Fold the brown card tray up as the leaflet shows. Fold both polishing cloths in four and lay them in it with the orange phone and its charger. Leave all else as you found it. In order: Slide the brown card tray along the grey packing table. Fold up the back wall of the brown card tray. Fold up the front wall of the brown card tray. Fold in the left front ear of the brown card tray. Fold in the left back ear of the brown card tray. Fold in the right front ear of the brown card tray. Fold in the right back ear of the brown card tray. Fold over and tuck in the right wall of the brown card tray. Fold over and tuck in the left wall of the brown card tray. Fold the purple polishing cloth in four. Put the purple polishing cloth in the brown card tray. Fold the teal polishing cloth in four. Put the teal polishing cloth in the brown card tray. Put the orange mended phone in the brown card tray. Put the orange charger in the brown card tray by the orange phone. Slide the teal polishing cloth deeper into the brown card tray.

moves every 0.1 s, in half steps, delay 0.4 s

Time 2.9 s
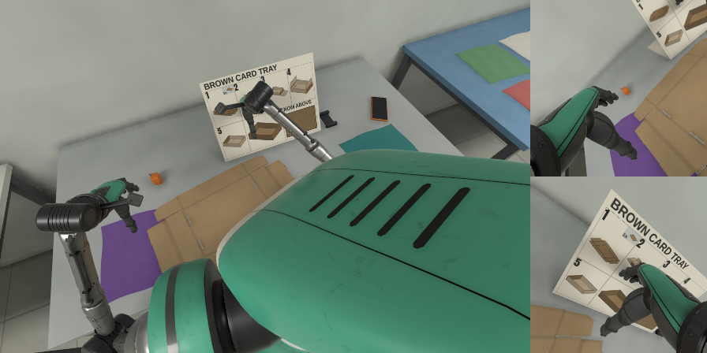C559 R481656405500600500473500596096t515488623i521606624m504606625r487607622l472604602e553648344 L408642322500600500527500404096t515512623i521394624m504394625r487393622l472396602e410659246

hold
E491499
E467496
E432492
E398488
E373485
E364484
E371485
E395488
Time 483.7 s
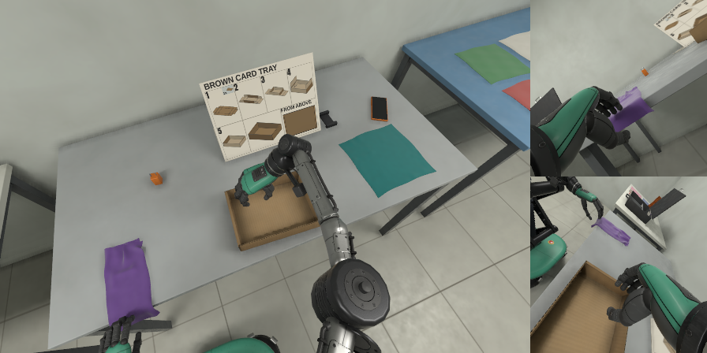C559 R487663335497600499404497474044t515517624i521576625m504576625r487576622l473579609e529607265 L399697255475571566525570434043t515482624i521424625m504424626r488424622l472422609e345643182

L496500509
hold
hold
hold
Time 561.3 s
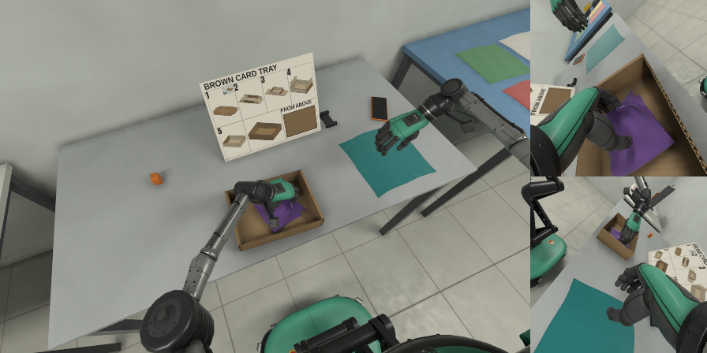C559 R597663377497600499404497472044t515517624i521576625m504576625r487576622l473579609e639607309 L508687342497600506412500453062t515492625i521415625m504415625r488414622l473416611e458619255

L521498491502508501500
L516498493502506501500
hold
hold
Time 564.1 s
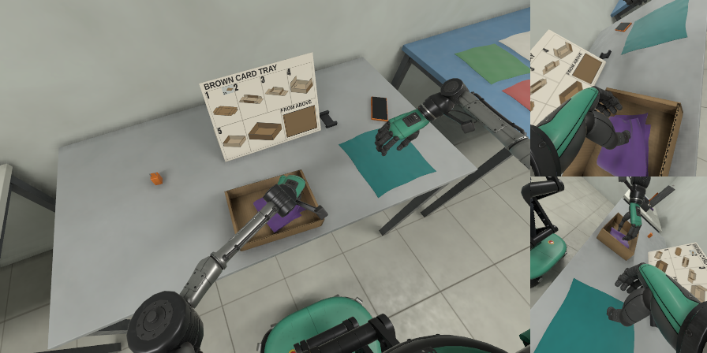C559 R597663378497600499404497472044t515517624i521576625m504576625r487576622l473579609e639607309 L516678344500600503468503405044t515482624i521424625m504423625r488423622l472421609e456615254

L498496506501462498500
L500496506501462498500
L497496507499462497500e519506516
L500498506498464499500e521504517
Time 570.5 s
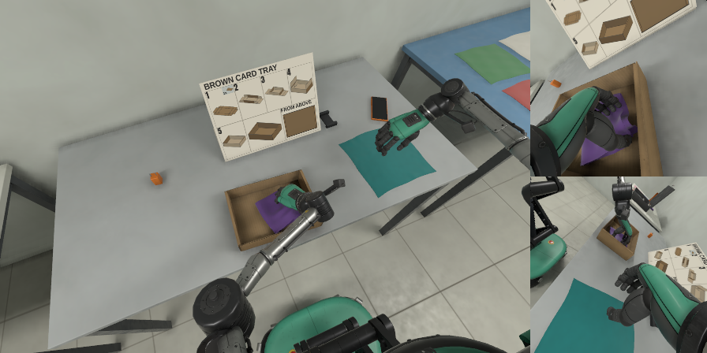C559 R597663377497600499404497472044t515517624i521576625m504576625r487576622l473579609e639607308 L517692346502600505564502423068t515495625i521411626m504415625r488415622l472410609e476629261

Lm499495501r500504501
hold
Lm499497501
Lm499498501
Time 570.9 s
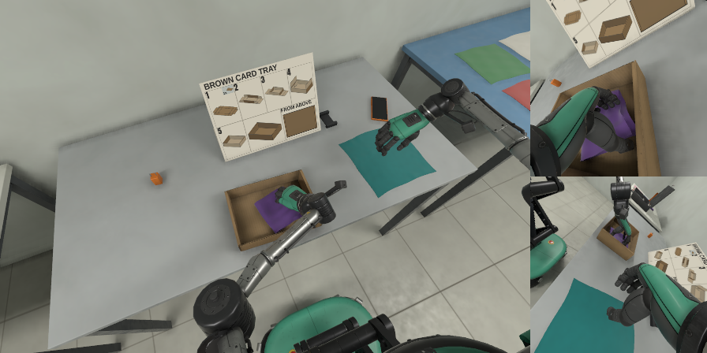C559 R597663377497600499404497472044t515517624i521576625m504576625r487576622l473579609e639607309 L517692345502600505564502423077t515499625i521408625m504405624r488405621l472407608e476629261

Lm500499501
L498504499499504497500
L501506498499508497500m500499501
L505506498498510499500m500500501
L507506498496512499500
L509506499497516497500
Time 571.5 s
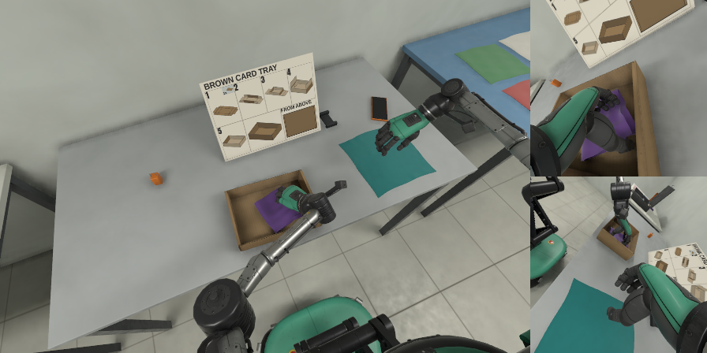C559 R597663377497600499404497472044t515517624i521576625m504576625r487576622l473579609e639607309 L517692345502600505563502422077t515499625i521408625m504405625r488407622l472407608e476629260

L510506497499518497500m501502501
L510506497498518499500m501503501
L512506498496518499500
L512504498497518497500i500502500m501501501r500502500l500499500
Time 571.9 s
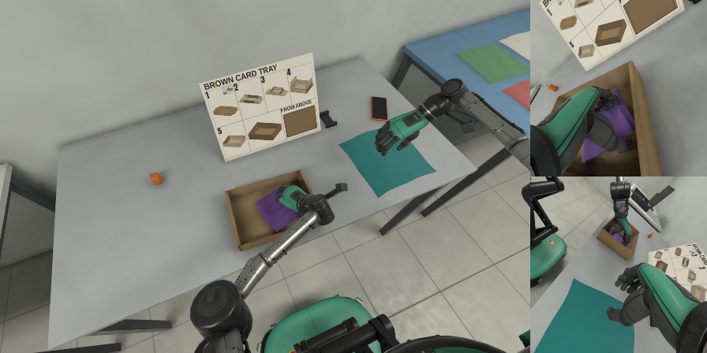C559 R597663377497600499404497472044t515517624i521576625m504576625r487576622l473579609e639607309 L518692345503600504557502418078t515499625i521408625m503404625r488407622l472407608e474629260

L510506495499518497500t500495500i500504500m501501500r500505500l500503501
L510506495499518497500t500490501i500506501m501503500
L508506497496516499500i500506501r500504500l500503501
L508504497496514499500t500495500i500504500m501504500r500503500l500503501
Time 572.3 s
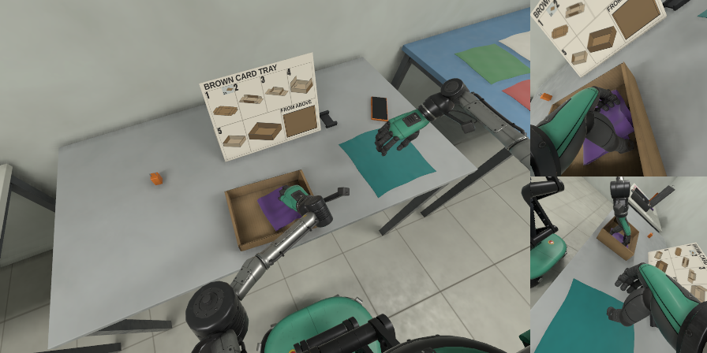C559 R597663377497600499404497472044t515517624i521576625m504576625r487576622l473579609e639607309 L520692345503600504545502411077t515499625i521409625m503404626r488408622l472407608e473628259

L507504498496512499500t500500499i500501500
Lt500502499r500503500l500503500
Lt500501500i500501500m501504501r500504500l500504500
L501504496499500497500r500504500
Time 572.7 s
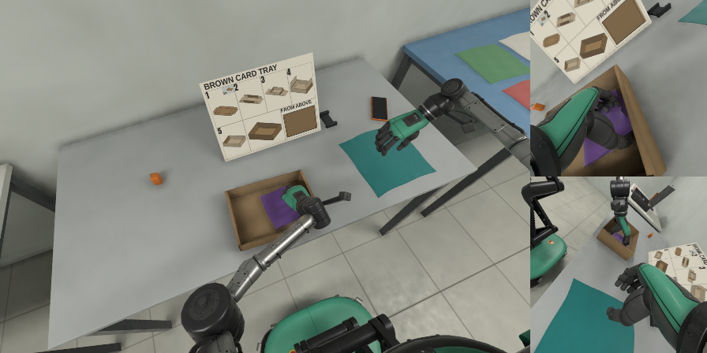C559 R597663377497600499404497472044t515517624i521576625m504576625r487576622l473579609e639607309 L521692344503600503537502407065t515490625i521415626m503406625r488413622l472411609e471628259

hold
L501506498t500501500
L501506498
hold
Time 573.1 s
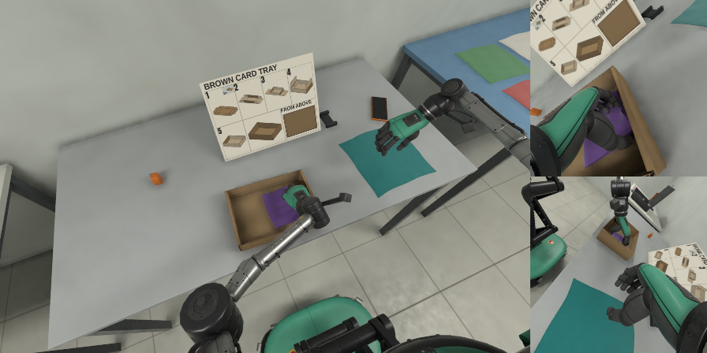C559 R597663377497600499404497472044t515517624i521576625m504576625r487576622l473579609e639607309 L522692344504600503534502406064t515491625i521416626m504408625r488417622l472416610e470628258

Lt500503500i500497500m500501500r500497500l500497499
L501504498t500507500i500492500m500498500r500491500l501495499
L501502498t500509500i500490500m500497501r500487500l500489497
L501500498i500492500m500497501r500489500e499492504
L501488498m501497501
L500476500m501497500
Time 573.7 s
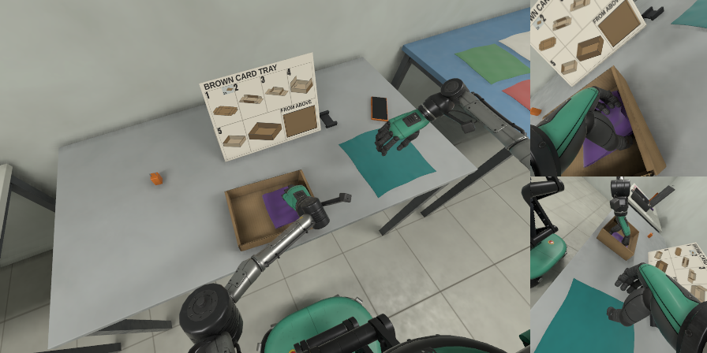C559 R597663377497600499404497472044t515517624i521576625m504576625r487576622l473579609e639607309 L522692344504600503534502406069t515494625i521413626m504408625r488415622l472413609e470628258

L499462502l500499500
L498452499m500500499
L499448497m500501500
L500450500
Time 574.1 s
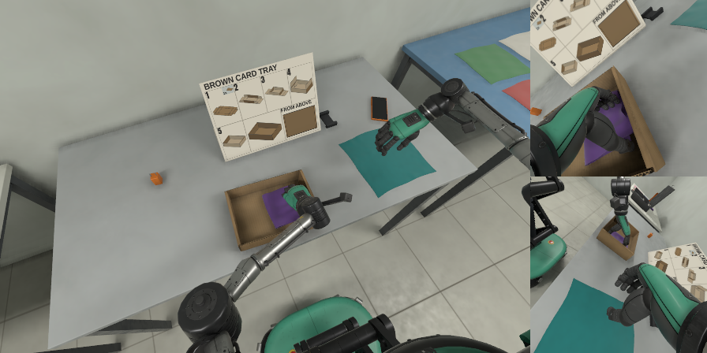C559 R597663377497600499404497472044t515517624i521576625m504576625r487576622l473579609e639607308 L522690344504600503534501406082t515501625i521405626m504404626r488404622l472405606e470626259

L500456500
L496464499
L479472494499502502500e478482496
L461478489e465482486
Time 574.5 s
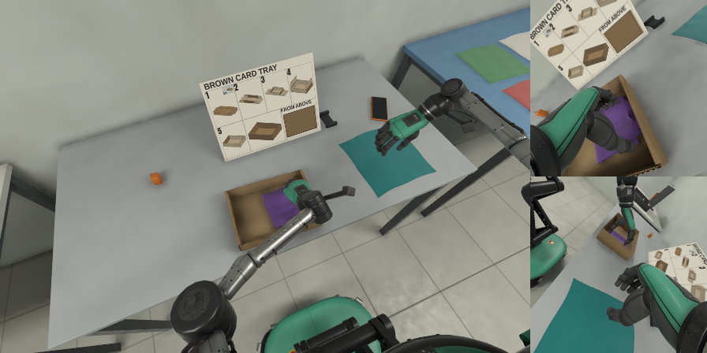C559 R597663377497600499404497472044t515517624i521576625m504576625r487576622l473579609e639607309 L522679344505600503534501406082t515501625i521405626m504405625r488404622l472404607e467623259

L442478484499502502500e454482475
L431476479499502502500e449482465
L423472478499504502500e443478458
L417472476497504501500
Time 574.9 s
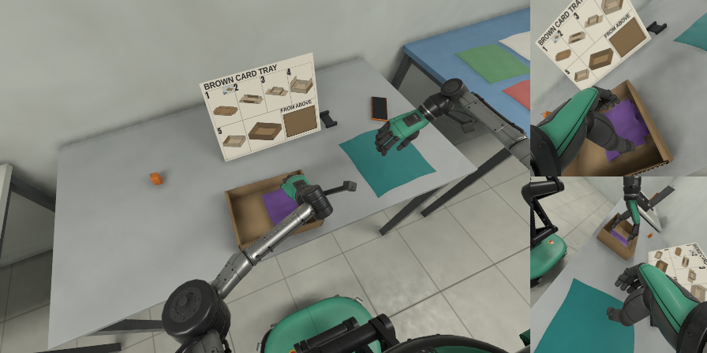C559 R597663378497600499404497472044t515517624i521576625m504576625r487576622l473579609e639607309 L518674343504600503533501406082t515501625i521405626m504405625r488404622l472404607e463620258

L413470475497504501500
L411466474497504501500
L411468474497504503500
L413470475499504504500e457468446
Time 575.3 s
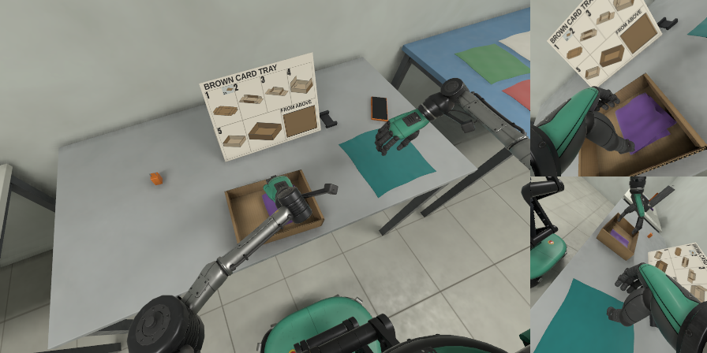C559 R597663377497600499404497472044t515517624i521576625m504576625r487576622l473579609e639607309 L501668338502600502531501405082t515501625i521405626m504405625r488404622l472404607e452616250

L419472477499504502500
L424474479499504502500
L436476481
L448480484497502501500
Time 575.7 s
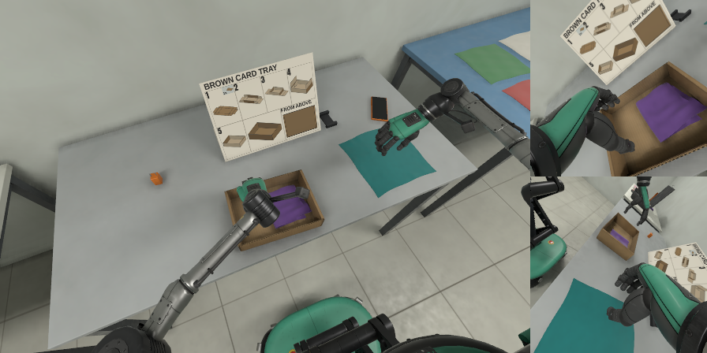C559 R597663377497600499404497472044t515517624i521576625m504576625r487576622l473579609e639607309 L485662333501600501528501404082t515501625i521405626m504405625r488404622l472404607e442611239

L471488491
L488496497
hold
L500500500
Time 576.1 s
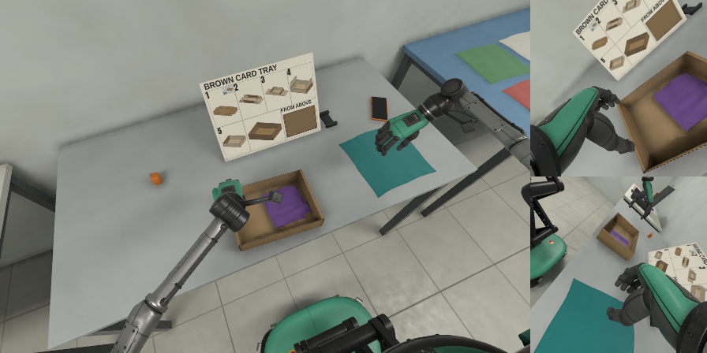C559 R597663377497600499404497472044t515517624i521576625m504576625r487576622l473579609e639607309 L472657329500600500526500403082t515501625i521405626m504405625r488404622l472404607e437607231

R498500499t500497500i500503500m500503500r500503500l500503500
R491498494500508500500t500496500i500504500m500504500r500504500l500504500
R484498487500514500500m500504500r500504500
R478498480500520500500
R472498478500524500500
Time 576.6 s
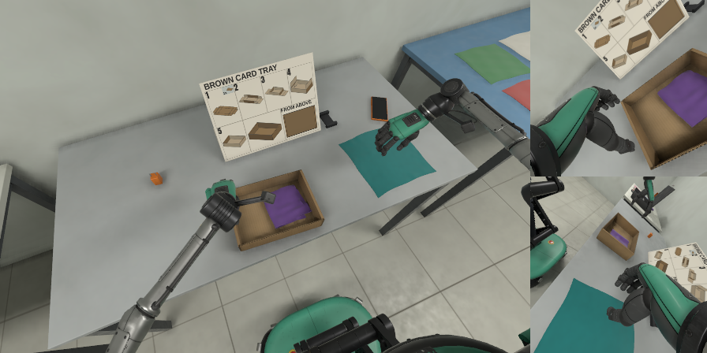C559 R597663378497600499404497472044t515517624i521577625m504576625r487576622l473579609e639607309 L470657329500600500526500403082t515501625i521405626m504405625r488404622l472404607e436606230

R468496477500528500500
R467496474498528499500
R464498471498530499500
R462498470500532500500
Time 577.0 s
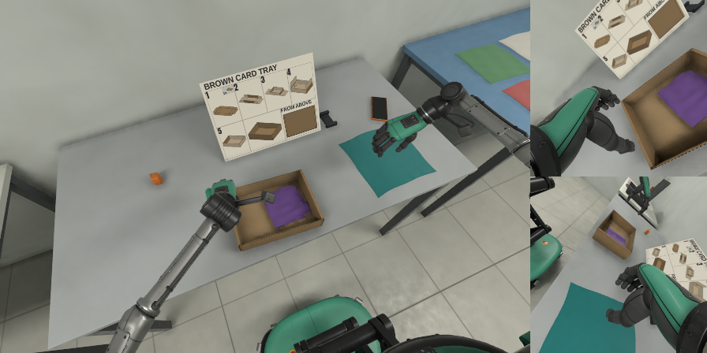C559 R593663375497600500402497483052t515514624i521580625m504580625r487581622l473583609e646608305 L470657329500600500526500403082t515501625i521405626m504405625r488404622l472404607e436606230

R460498469500534500500
R459496469500536500500
R457496468500538500500
R457496468500538500500
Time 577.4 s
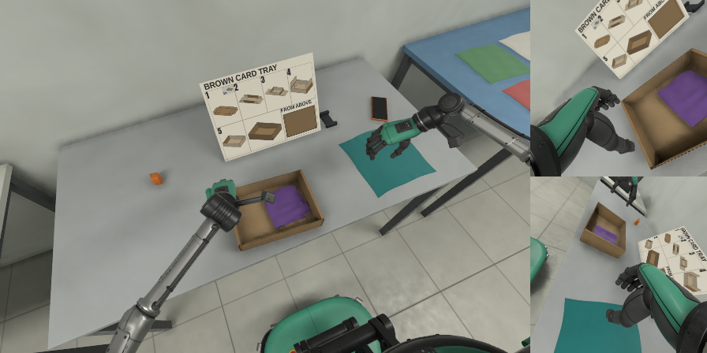C559 R586662370498600499400498503052t515514624i521580625m504580625r487581622l473583609e653607300 L470657329500600500526500403082t515501625i521405626m504405625r488404622l472404607e436606230

R457496468498536499500
R457496468498536499500
R457496468501536498500e502490501
R457496468501536498500
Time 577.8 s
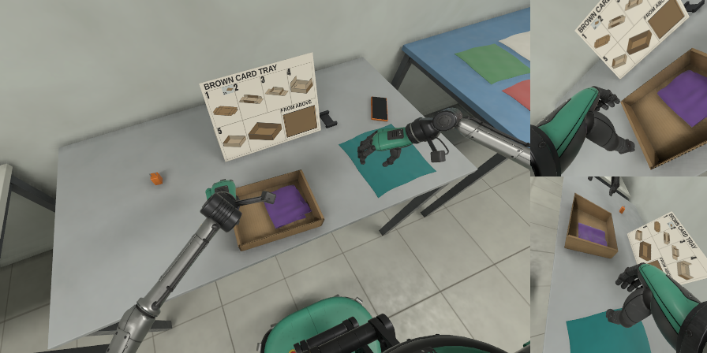C559 R577661363498600500405498532052t515514624i521580625m504580625r487581622l473583609e657605296 L470657329500600500526500403082t515501625i521405626m504405625r488404622l472404607e436606230

R459496469500536500500
R460498469500536500500
R462496472500534500500
R463496475500530500500
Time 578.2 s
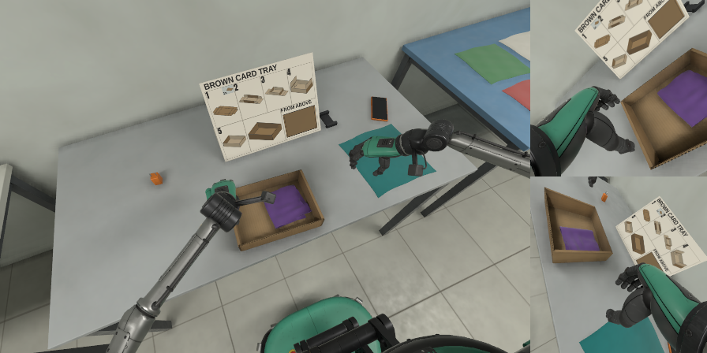C559 R569661357499600500414499552052t515514624i521580625m504580625r487581622l473583609e658603296 L470657329500600500526500403082t515501625i521405626m504405625r488404622l472404607e436606230

R468496477500528500500
R470498478500526500500
R473498481500522500500
R478498485499518497500
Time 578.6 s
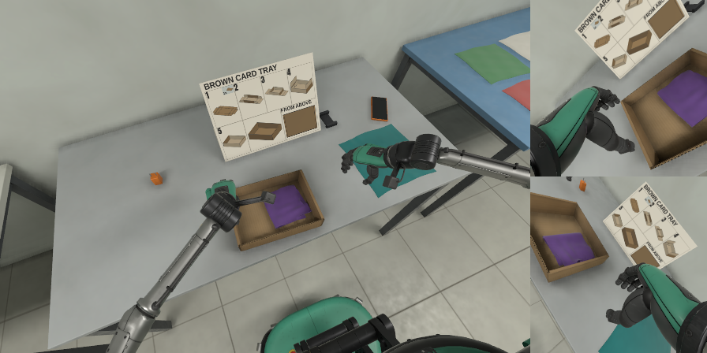C559 R560660350499600500431499573052t515514624i521580625m504580625r487581622l473583609e655606298 L470657329500600500526500403082t515501625i521405626m504405625r488404622l472404607e436606230

R487498490499512497500
R493498495500504500500
hold
hold
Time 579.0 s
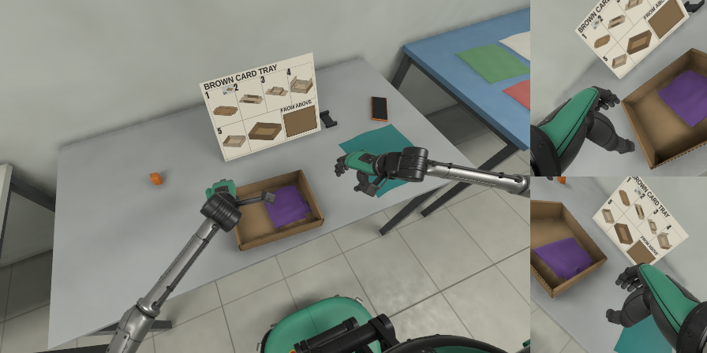C559 R555660347499600500443499582052t515514624i521580625m504580625r487581622l473583609e650609301 L470657329500600500526500403082t515501625i521405626m504405625r488404622l472404607e436606230

R502500501
B500496500
B501490500
B501482501
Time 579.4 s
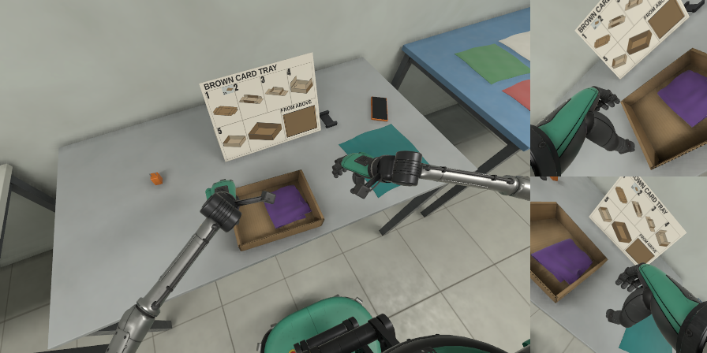C559 R553659346500600500445500584052t515514624i521580625m504580625r487581622l473583609e650609301 L470657329500600500526500403082t515501625i521405626m504405625r488404622l472404607e436606230

B501474501
B501466501
B502460500
B502454501
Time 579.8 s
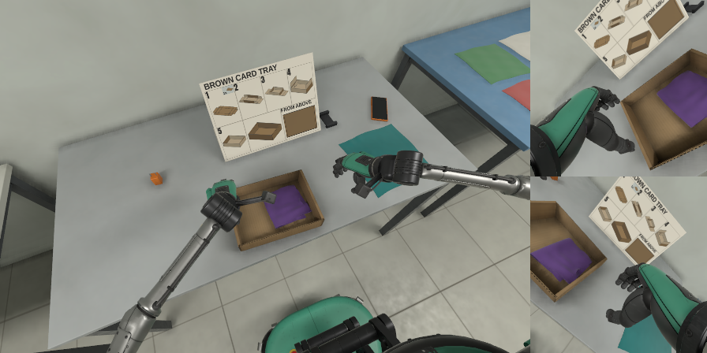C559 R555659347500600500445500584052t515514624i521580625m504580625r487581622l473583609e653609303 L472657330500600500526500403082t515501625i521405626m504405625r488404622l472404607e440606231

B503449501
B503444501
B503440501
B503436501
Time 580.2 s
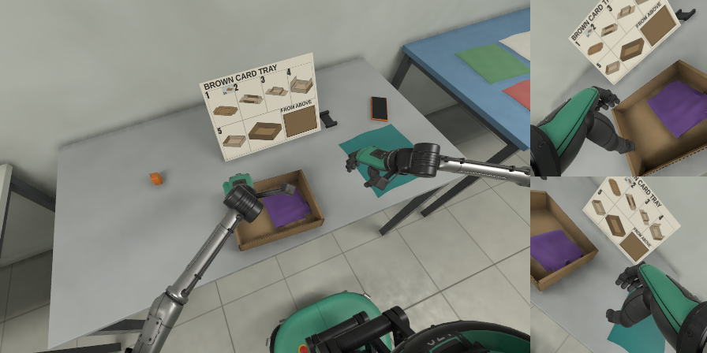C559 R569659353500600500445500584052t515514624i521580625m504580625r487581622l473583609e667609309 L485657336500600500526500403082t515501625i521405626m504405625r488404622l472404607e454606237

R503500499 B503434501
B503433501
B503434502
B504434502
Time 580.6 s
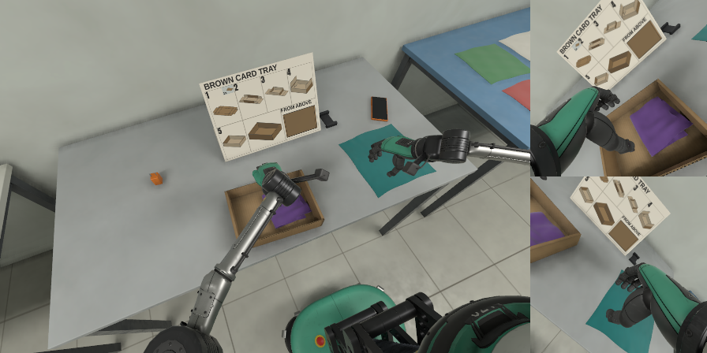C559 R592659364500600500445500583052t515514624i521580625m504580625r487581622l473583609e689609319 L509657346500600500527500404082t515501625i521405626m504405625r488404622l472404607e476606247

B503436501
B503438501
B503442501
B503446501
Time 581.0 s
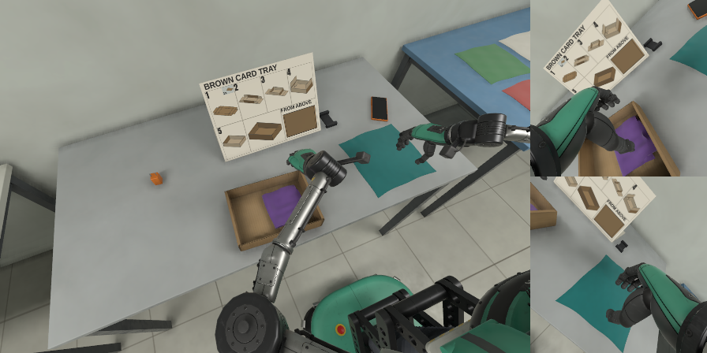C559 R617660375500600500444500583052t515514624i521580625m504580625r487581622l473583609e713609331 L534657357500600500527500404082t515501625i521405626m504405625r488404622l472404607e501606257

B502452501
B502458501
B502464501
B501471500
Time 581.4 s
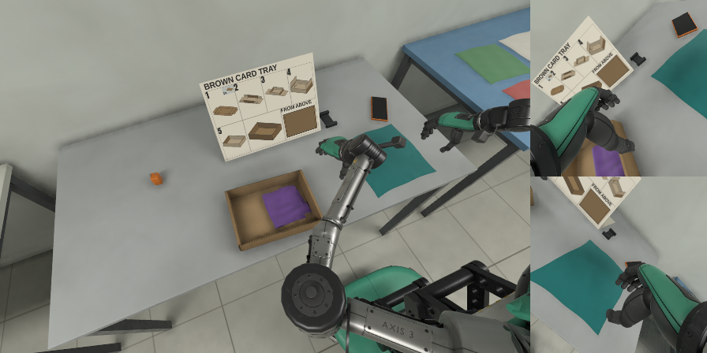C559 R636660384500600500444500583052t515514624i521580625m504580625r487581622l473583609e735609341 L553657366500600500527500404082t515501625i521405626m504405625r488404622l472404607e522606267

B501478500
B501486500
hold
hold
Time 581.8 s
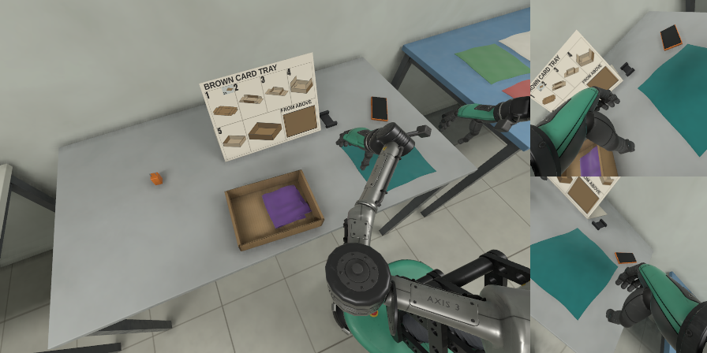C559 R651660390500600500444500583052t515514624i521580625m504580625r487581622l473583609e749609347 L568657372500600500528500404082t515501625i521405626m504405625r488404622l472404607e536606273

hold
hold
hold
hold
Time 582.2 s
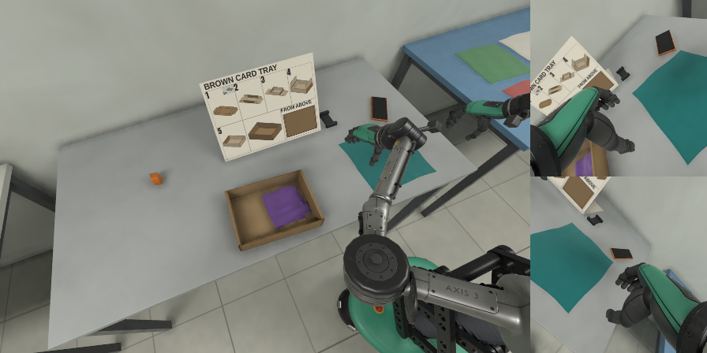C559 R655660393499600500444500583052t515514624i521580625m504580625r487581622l473583609e752609349 L573657374499600500527500404082t515501625i521405626m504405625r488404622l472404607e540606275

R490514498 L513514499500502500500t500496500i500504500m500505500r500505500l500504502
R478528495 L525530497500504500500t500491500i500510500m500511500r500511500l500509503
R468540493 L536544495502506501500t500490500i500511500m500512500r500511500l500510502
R465546496502502501500 L545550497502508501500t500491500i500510500m500510500r500510500l500507501
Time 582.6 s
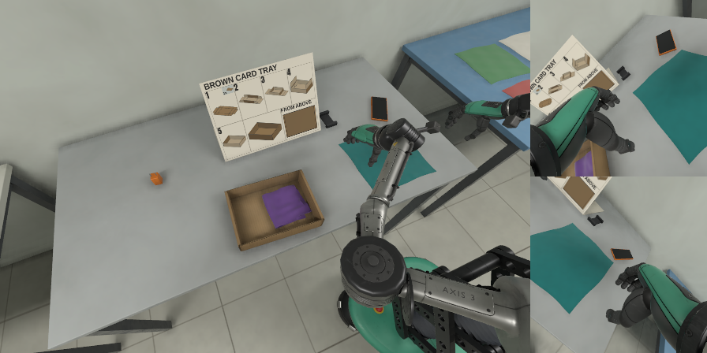C559 R655660392500600500444500583052t515514624i521580625m504580625r487581622l473583609e752609349 L572657374500600500527500404082t515501625i521405626m504405625r488404622l472404607e540606274

R461552495 L552558495502508501500t500493500i500504500r500505500l500505500
R461554495502502501500 L552558493501508498500t500498500i500503500r500503500
R459552494 L551556493503508499500t500498500
R462550493502502501500 L548554494502510501500i500502500m500501500r500501500
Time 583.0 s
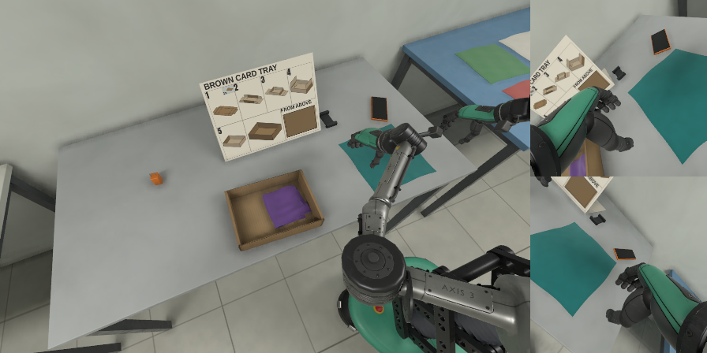C559 R650665392500600500444500583052t515514624i521580625m504580625r487581622l473583609e747614350 L577663374499600500525500403062t515493625i521415626m504416625r488414622l472414609e541610276

R466544493 L543548496502508501500t500490499i500506499m500503499
R474538496 L536540497500506500500t500500499i500501500m500501500e513516512
R486536498 L519540497t500501500i500499500m499499500e510512508
R496538500 L506538500
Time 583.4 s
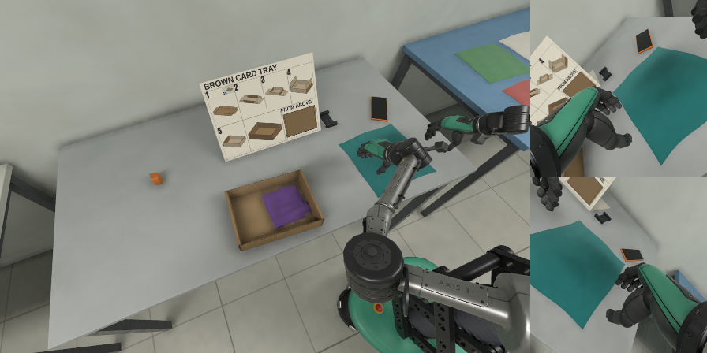C559 R641678391499600501445499584052t515514624i521580625m504580625r487581622l473583609e739621352 L589677372499600501518501402054t515488625i521419626m504420625r488419622l472417609e545616278

R500540500 L500540500t500501500m500499500
R501538498e495508496 L500538500
R501524498 L501524498
R500508500
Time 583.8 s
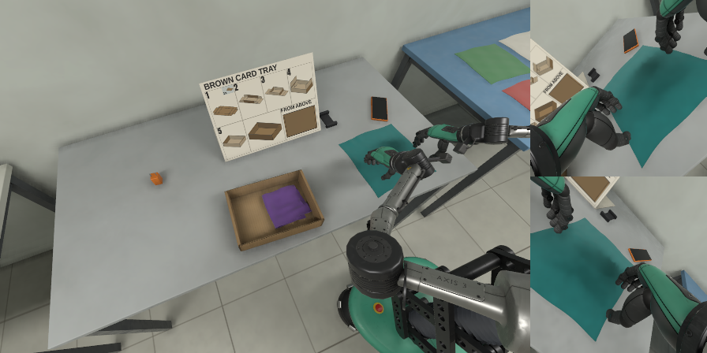C559 R638685390499600501446499584052t515514624i521580625m504580625r487581622l473583609e735625351 L593684372499600501515501401051t515486624i521421626m504420625r488419622l472417609e547620280

hold
L500500500
R500500500
R500504500 L500504500
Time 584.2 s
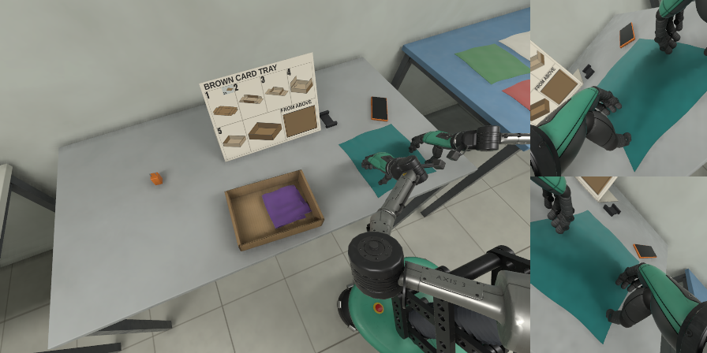C559 R638691390499600501446499584052t515514624i521580625m504580625r487581622l473583609e734626351 L593690372499600501515501401052t515486624i521420626m504420625r488419622l472417609e548622280

R500508500 L500508500
R500512500 L500512500
R500512500 L500514500
R500512500 L500512500
R500510500 L500510500
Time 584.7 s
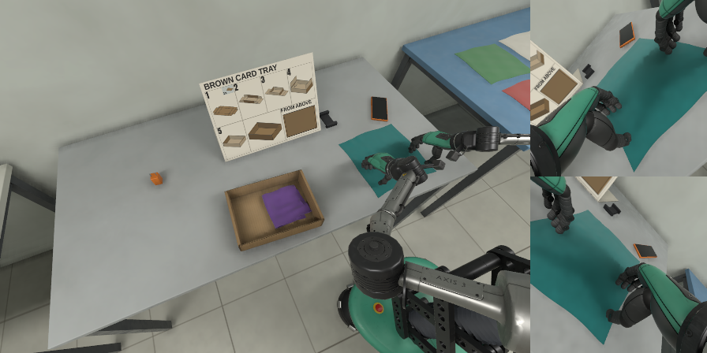C559 R638692390499600501446498584052t515514624i521580625m504580625r487581622l473583609e734626350 L593691372499600501515501401052t515486624i521420626m504420625r488419622l472417609e548622280

hold
R503506499
hold
hold
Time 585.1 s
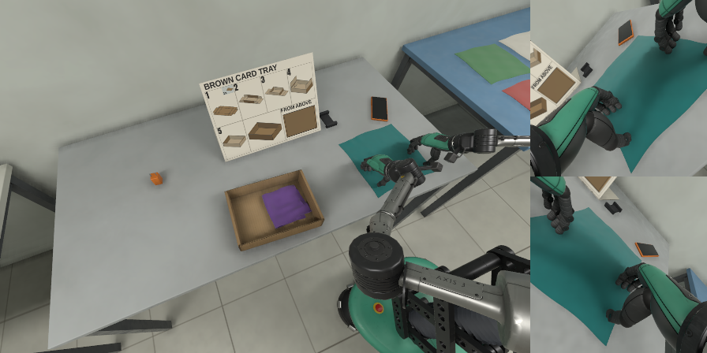C559 R638694390499600501446498584052t515514624i521580625m504580625r487581622l473583609e733627350 L593693372499600501515501401052t515487624i521420626m504420625r488419622l472417609e549623280

R502504494t500499501 L503504493
R505504489 L505504487
R508504481500502500500 L508504481
R511506479 L506504479500502500500m499500500
R512506475t501497500 L507504477
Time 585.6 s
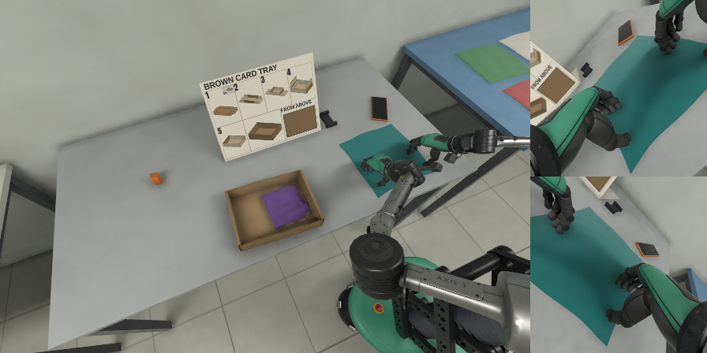C559 R638694390499600501445499584052t515514624i521580625m504580625r487581622l473583609e733627350 L593693372499600501515501401052t515487624i521420626m504420625r488419622l472417609e549623280

R511506472 L508504475t501502501i501500500
R511506472t501496500 L509504473
R511506472500502500500 L510504471i500500499m501500500
R512506470t501496500 L510504471500502500500i499500500
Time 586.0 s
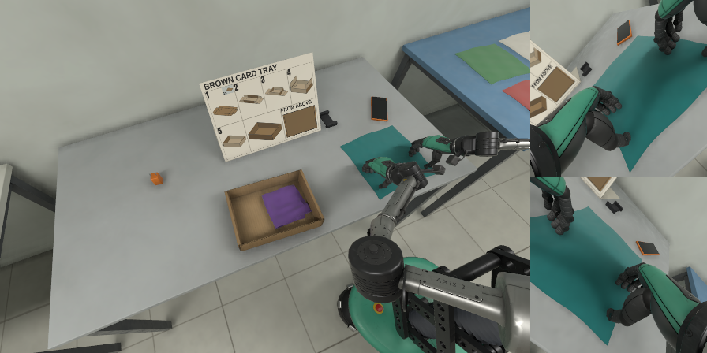C559 R639694387499600501446499584050t514515625i521580625m504580625r487581622l473583609e736628349 L595693369499600502515502401051t515485624i521420626m504420625r488419622l472417609e548623278

R512506470 L510504471t501503500
R512506470 L510504471e493496486
R511506472500502500500 L509504473
R511506474 L508504475
